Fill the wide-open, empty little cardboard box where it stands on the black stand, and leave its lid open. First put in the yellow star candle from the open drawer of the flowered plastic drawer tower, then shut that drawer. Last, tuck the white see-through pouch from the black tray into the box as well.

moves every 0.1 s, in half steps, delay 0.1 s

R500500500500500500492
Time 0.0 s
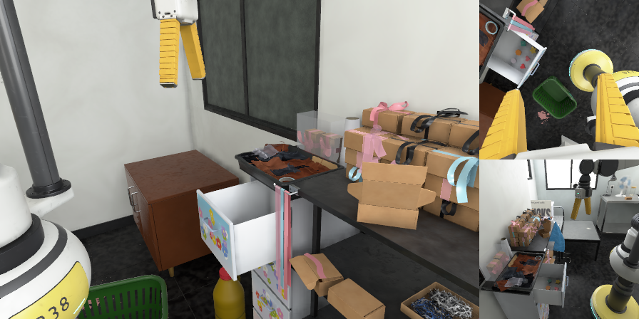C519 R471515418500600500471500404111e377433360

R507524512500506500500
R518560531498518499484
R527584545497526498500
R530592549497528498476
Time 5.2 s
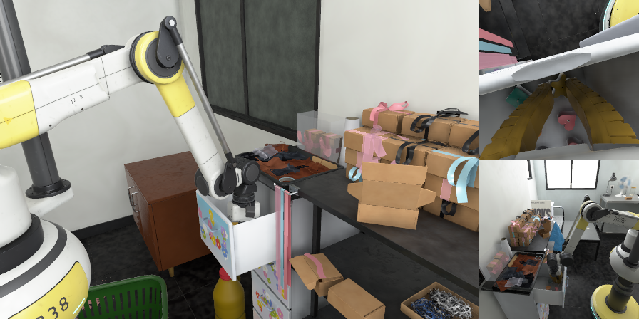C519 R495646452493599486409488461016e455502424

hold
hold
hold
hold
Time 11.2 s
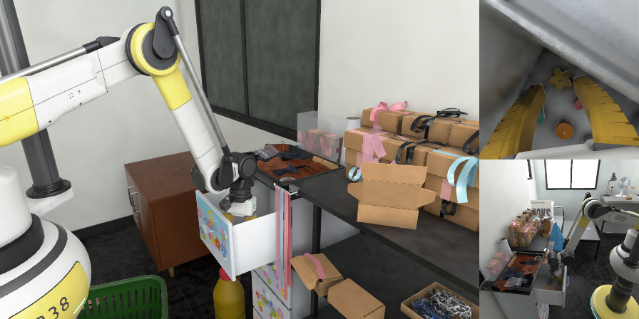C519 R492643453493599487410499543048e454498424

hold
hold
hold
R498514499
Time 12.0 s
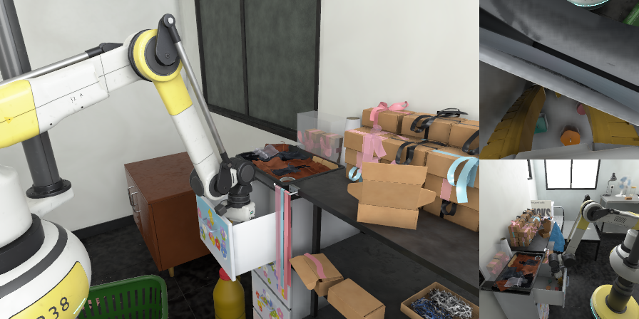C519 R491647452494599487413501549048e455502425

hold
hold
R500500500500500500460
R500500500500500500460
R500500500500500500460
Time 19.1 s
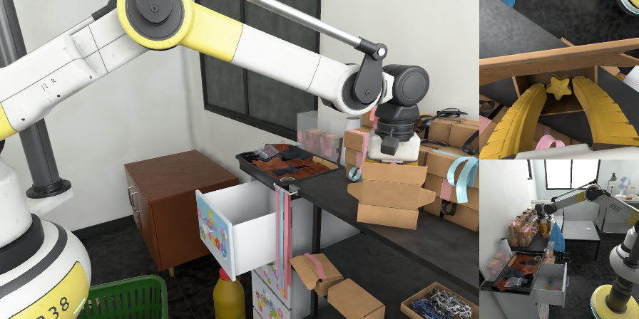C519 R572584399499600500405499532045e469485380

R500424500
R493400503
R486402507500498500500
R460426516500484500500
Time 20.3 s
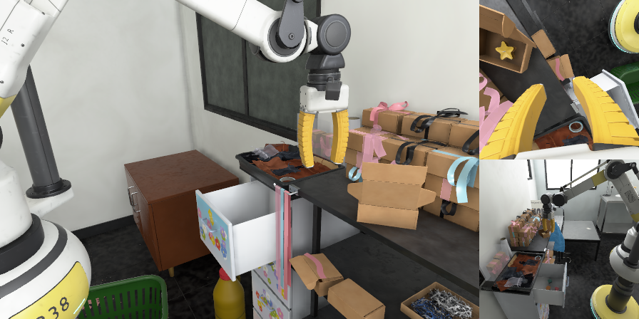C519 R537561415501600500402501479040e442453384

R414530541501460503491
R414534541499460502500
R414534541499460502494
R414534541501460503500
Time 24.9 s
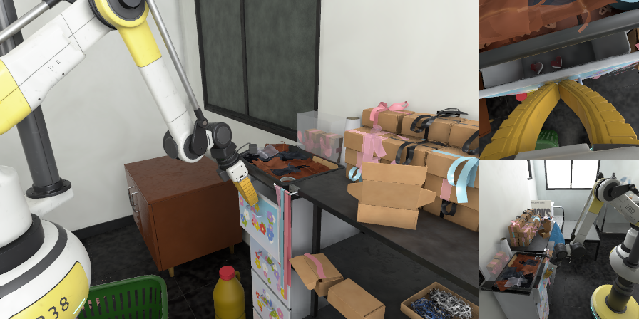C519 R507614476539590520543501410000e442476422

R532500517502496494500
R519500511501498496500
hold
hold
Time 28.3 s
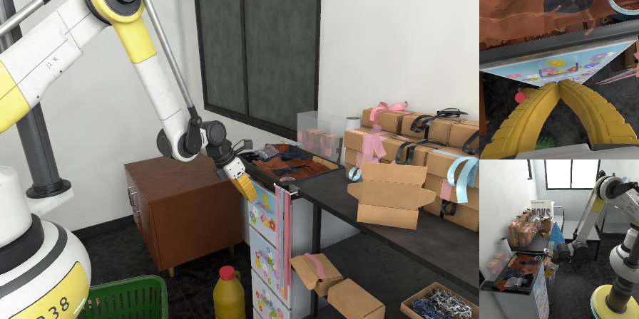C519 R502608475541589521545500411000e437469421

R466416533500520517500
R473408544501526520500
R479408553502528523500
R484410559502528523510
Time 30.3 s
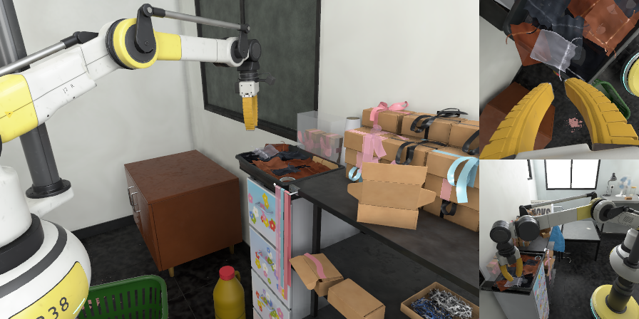C519 R507572526501600502474502403020e440495436

R489570502496500502500
R493556500
R497546501
R500528500
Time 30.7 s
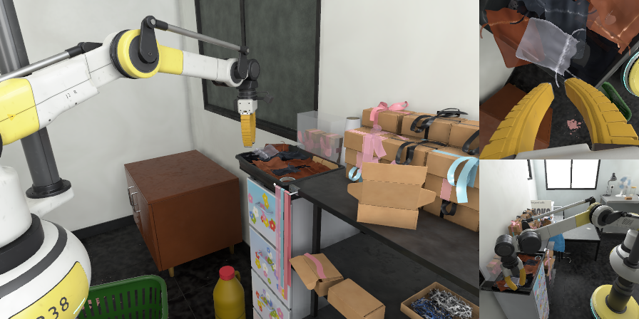C519 R505584526500600500474500403020e440500438

hold
hold
R500500500500500500480
hold
hold
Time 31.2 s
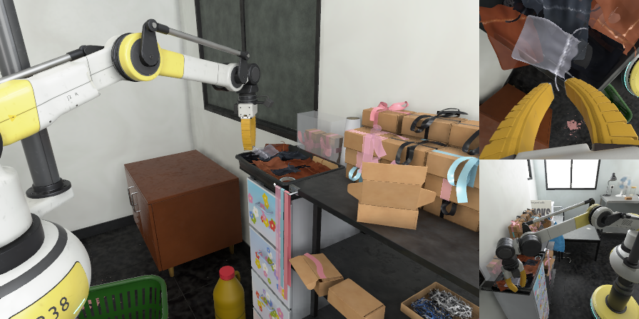C519 R505585526500600500474500403020e440501438

hold
hold
hold
hold
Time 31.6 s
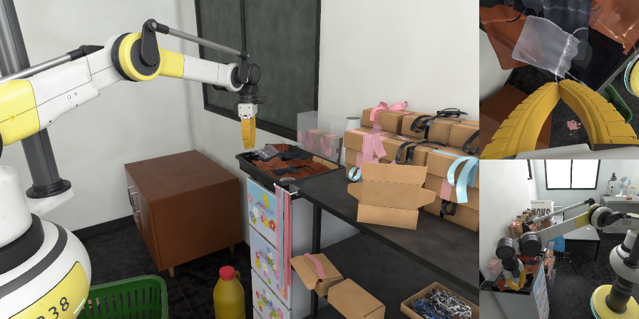C519 R505585526500600500474500403000e440501438

hold
hold
hold
hold
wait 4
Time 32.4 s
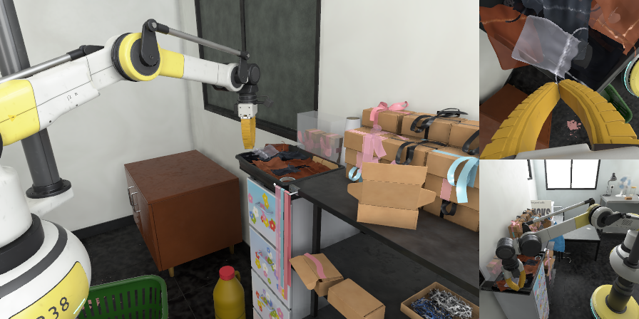C519 R505585526500600500474500403000e440501438

hold
hold
hold
hold
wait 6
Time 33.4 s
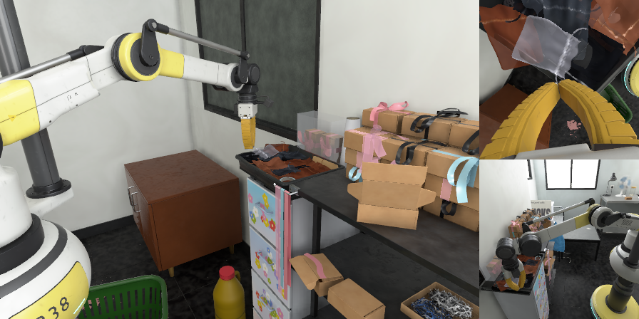C519 R505585526500600500474500403000e440501438

hold
hold
hold
hold
hold
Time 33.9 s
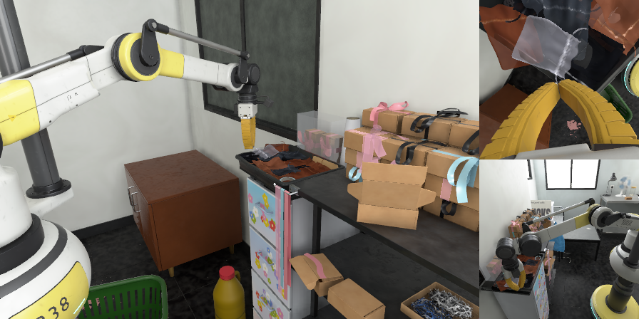C519 R505585526500600500474500403000e440501438

hold
hold
hold
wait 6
R507474497
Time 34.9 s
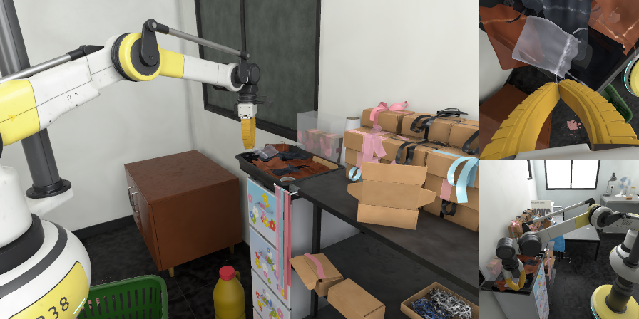C519 R505585526500600500474500403000e440501438

R515446496
R522430493
R523428494503500499500
R526420493506502494500
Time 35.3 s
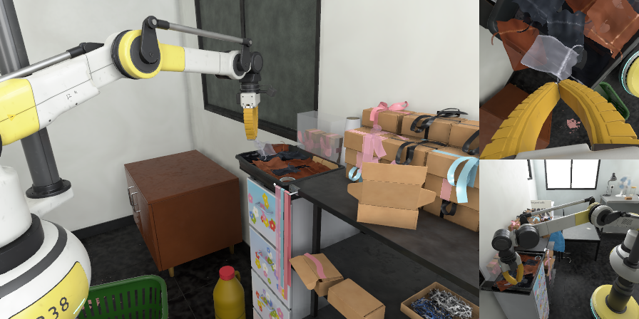C519 R509573525500600500474500403000e441499437

R530406491510502492500
R532400492511500491500
R532408495510500492500
R521440497506500494500
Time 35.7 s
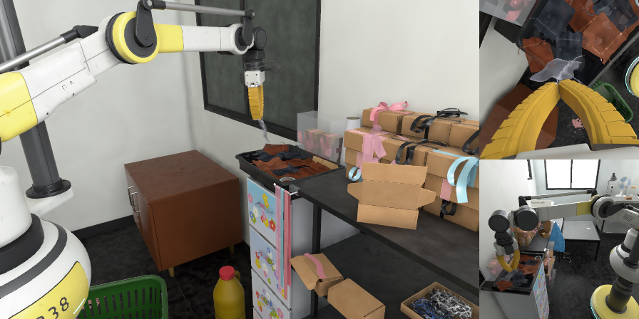C519 R515553523505600507474508404000e441490433

R508478498
hold
hold
hold
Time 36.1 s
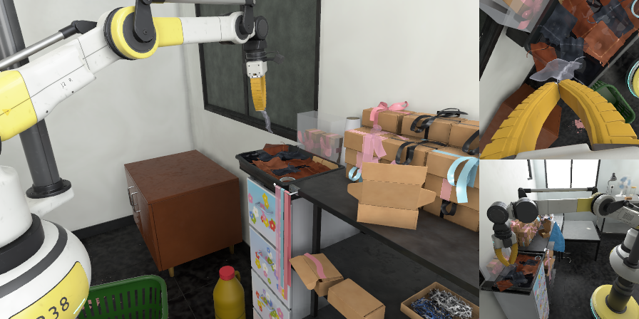C519 R516550523506599508474509404000e441489432

hold
hold
hold
hold
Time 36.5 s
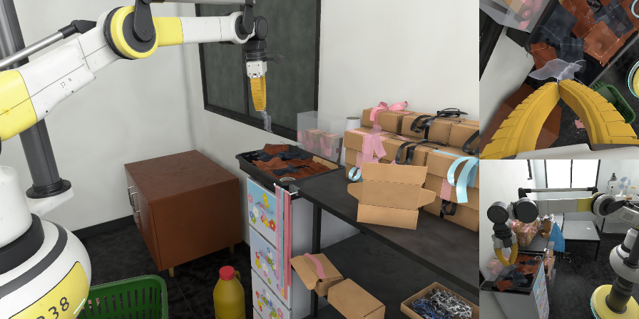C519 R516550523506599508474509404000e441489432

hold
hold
hold
hold
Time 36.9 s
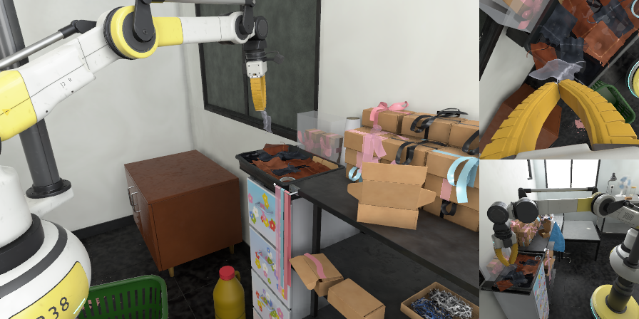C519 R516550523506599508474509404000e441489432

hold
hold
hold
hold
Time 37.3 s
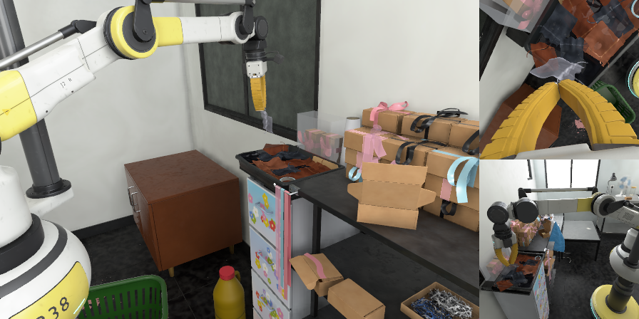C519 R516550523506599508474509404000e441489432

hold
hold
hold
hold
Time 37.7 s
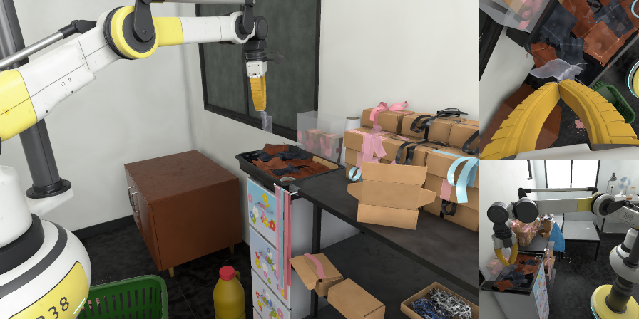C519 R516550523506599508474509404000e441489432

hold
hold
hold
hold
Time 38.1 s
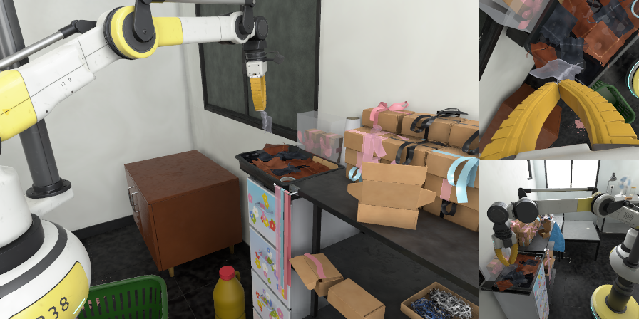C519 R516550523506599508474509404000e441489432

hold
hold
hold
hold
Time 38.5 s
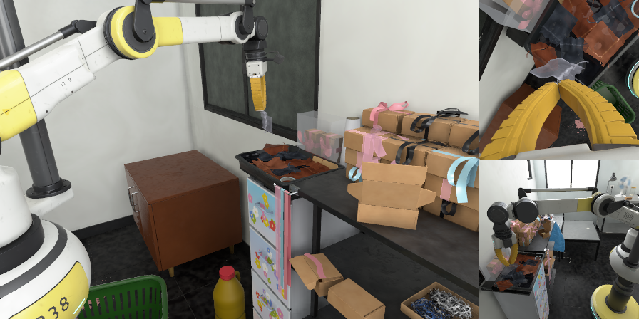C519 R516550523506599508474509404000e441489432

hold
hold
hold
hold
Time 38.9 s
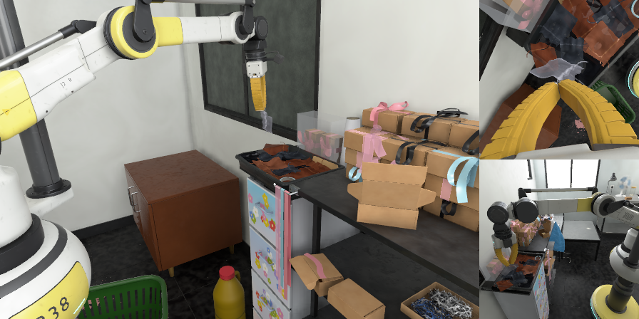C519 R516550523506599508474509404000e441489432

hold
hold
hold
hold
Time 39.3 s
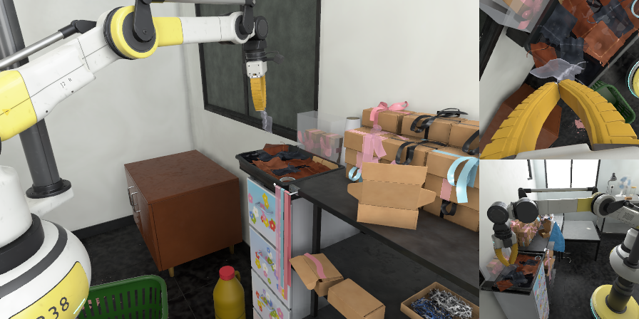C519 R516550523506599508474509404000e441489432

hold
hold
hold
hold
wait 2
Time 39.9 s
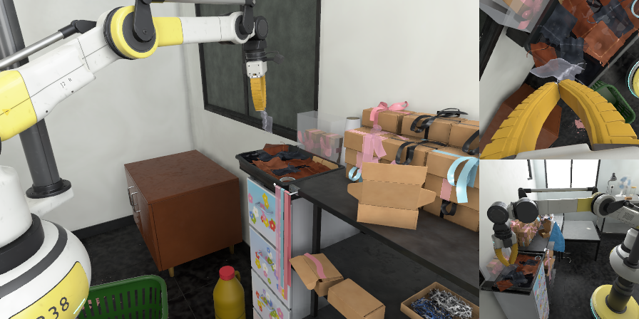C519 R516550523506599508474509404000e441489432

hold
R520488463502516501500
R540478426501532503500
R552472402501540503500
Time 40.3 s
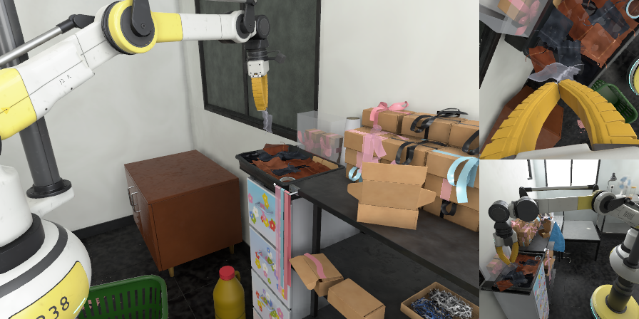C519 R520548515507599508463510408000e442482428

R548474407499540504500
R548474407499540504500
R551472407498540503500
R552472405498540503500
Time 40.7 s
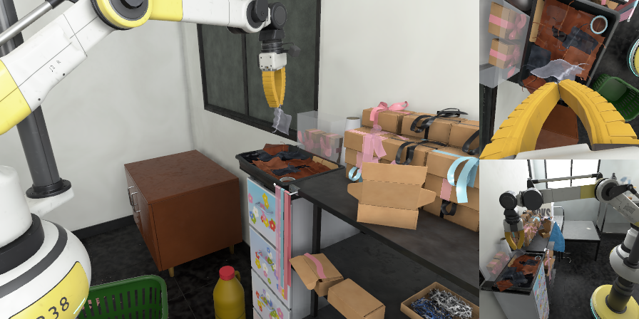C519 R530543496506600506438508422000e444473418

R551474407498540503500
R549474405501540503500
R548474407499540502500
R549474405498542503500
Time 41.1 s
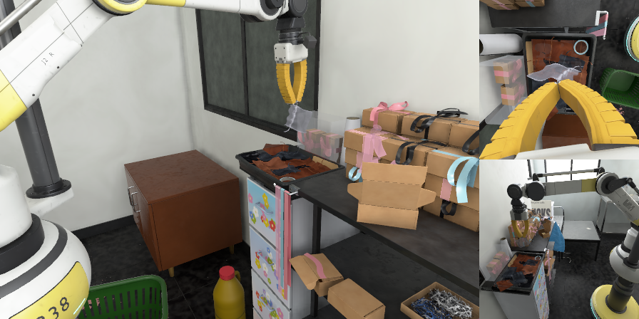C519 R540537476505600505418507443000e446468409

R551474407498542503500
R551474407499540504500
R548472407501540503500
R551472407499540502500
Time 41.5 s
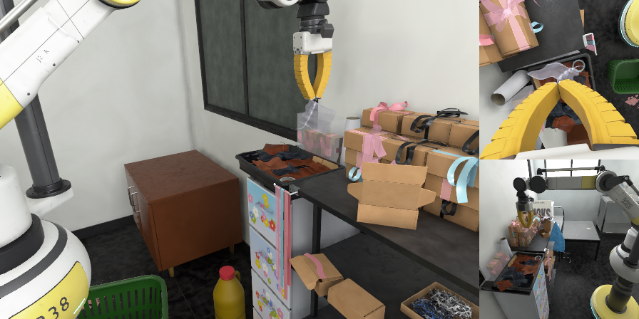C519 R550532457503600504405504469000e450467401

R551474407498540503500
R550478408498540503500
R549480405499540502500
R548484407500540500500
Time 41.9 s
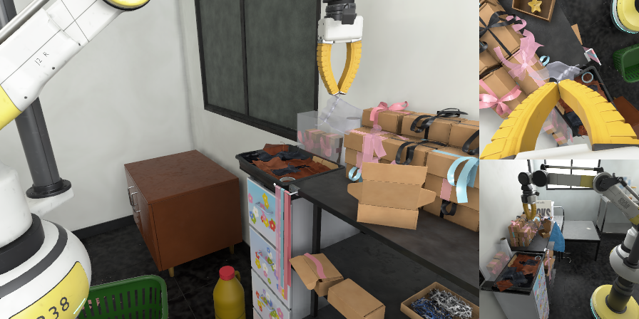C519 R560527437502600502400502498000e455469394

R548488407501540498500
R552492405501540496500
R552496405499540494500
R547508413499538494500
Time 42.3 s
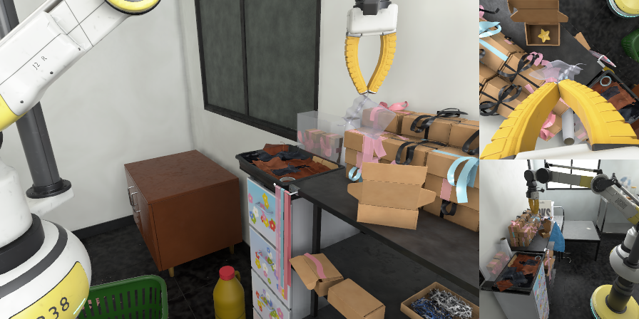C519 R569525417504600502403503526000e460472386

R541524424501536496500
R530550445499522502500
R519572462498510506500
R513590480497502508500
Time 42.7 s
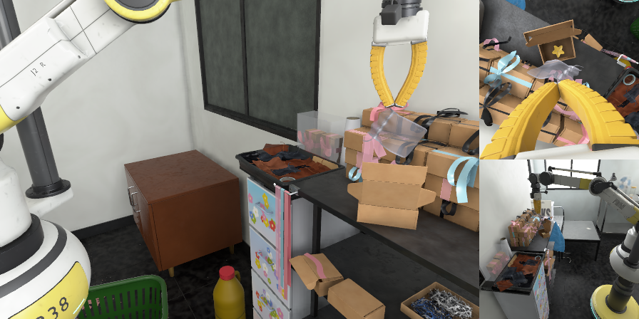C519 R576534405504600501410503542000e464477382

R506586487497500508500
R502556494
hold
hold
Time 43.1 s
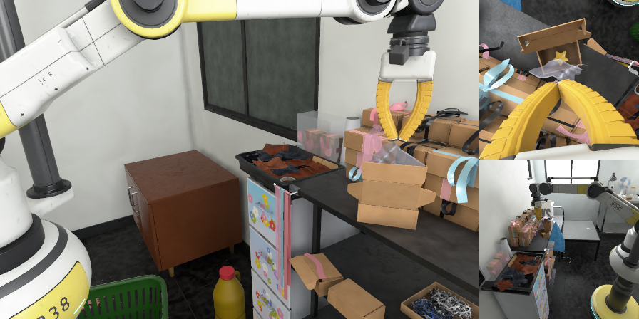C519 R577546403500600500409500543000e467481381

hold
hold
hold
R500500500
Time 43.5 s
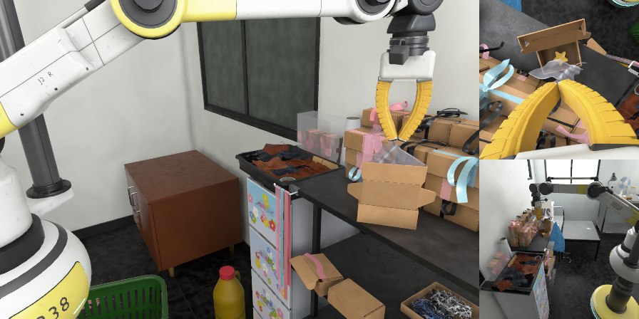C519 R576546403500600500409500542000e467481382

hold
hold
hold
hold
